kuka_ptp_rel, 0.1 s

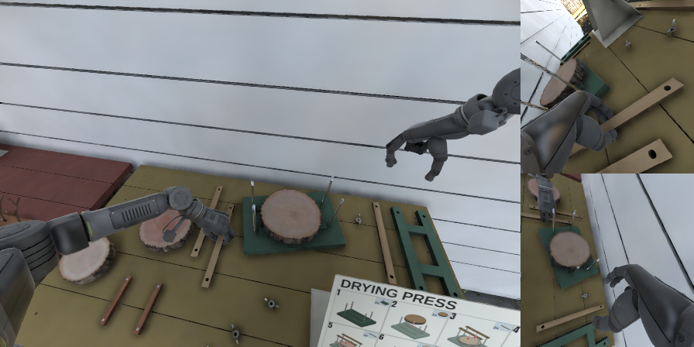R joints 101 80 -88 108 99 -76 -6, 399 -371 337, -17 -12 -98, 80 56 -21, 66, tips 15 6 124, 24 87 125, 6 87 125, -10 40 66, -21 39 60. L joints 55 40 -87 85 103 -51 -73, 391 122 15, 0 0 -100, 20 98 0, 18, tips 15 -30 124, 23 -63 125, 6 -63 125, -9 -41 57, -20 -38 54. Torso joints 393. Base. Camera 71 -5 684, 68 -2 -73, -4 -100 0

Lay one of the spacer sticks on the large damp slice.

L: PTP_REL {A1 1.33, A2 0.76, A3 -0.67, A4 1.52, A5 0.05, A6 0.40, A7 2.11}
L: GRIP(2.6)
